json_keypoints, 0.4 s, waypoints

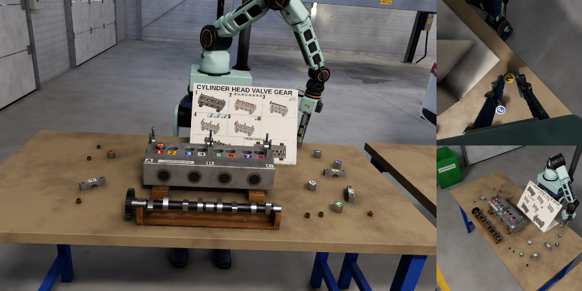R 199 387 855, -6 -9 -99, -86 50 1, 29. Base. Camera 1583 -66 1387, -92 7 -39, 4 100 7
{"arm": {"points": [206.3, 397.9, 974.0, 220.5, 375.1, 854.4, 177.9, 399.9, 854.8]}, "base": [0.0, 0.0, 0.000]}

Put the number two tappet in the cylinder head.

{"arm": {"points": [207.0, 398.3, 1117.0, 208.7, 382.7, 997.6, 191.0, 392.9, 997.8]}, "base": [-0.2, 0.0, 0.000]}
